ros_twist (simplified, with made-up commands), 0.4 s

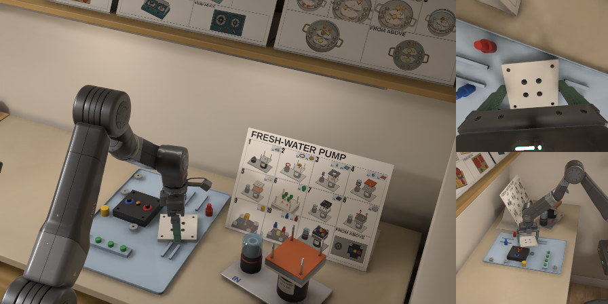R 624 -120 26, 1 -5 -100, -97 -24 0, 110. Base. Camera -711 -540 1219, 81 17 -56, 23 -97 4

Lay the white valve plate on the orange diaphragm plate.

twist: {linear: {x: -0.030, y: -0.065, z: 0.116}, angular: {x: 0.00, y: 0.01, z: -0.12}}
gripper: {position: 0.100}
cmd_vel: {linear: {x: 0.000, y: 0.000}, angular: {z: 0.000}}
